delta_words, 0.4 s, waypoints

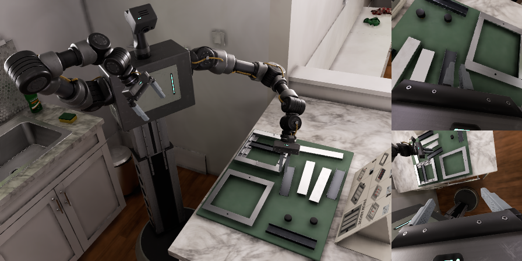R -220 672 1086, 44 90 0, -45 22 -86, 110. L 281 1090 1144, -24 74 -62, -93 0 36, 12. Base. Camera 1184, -6 59 80, 100 10 0

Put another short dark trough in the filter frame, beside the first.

R away 1 L left 10 down 62 near 30 tipaway 0
